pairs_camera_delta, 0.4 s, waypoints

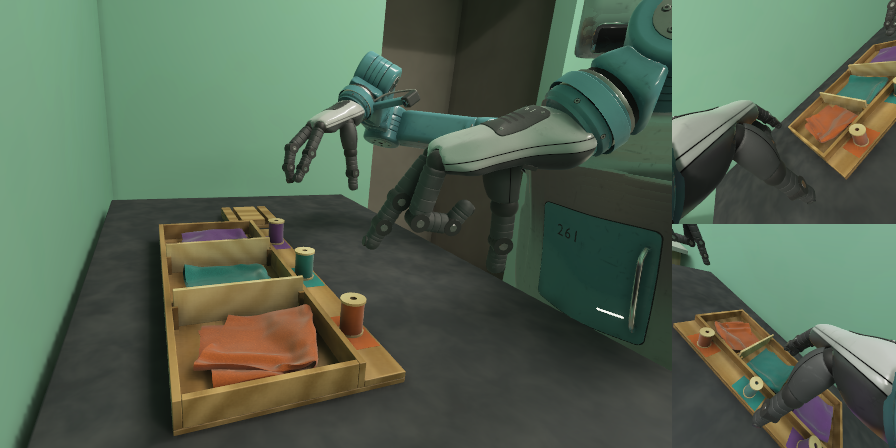R -16 -72 667, -10 99 3, -76 -5 -64, 96, tips 15 -12 123, 21 105 125, 4 106 125. L 87 22 363, -26 88 40, 96 19 20, 72, tips 15 12 123, 15 -105 124, 6 -44 74. Base. Camera 1087, 7 -96 -28

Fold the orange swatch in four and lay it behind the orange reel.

done
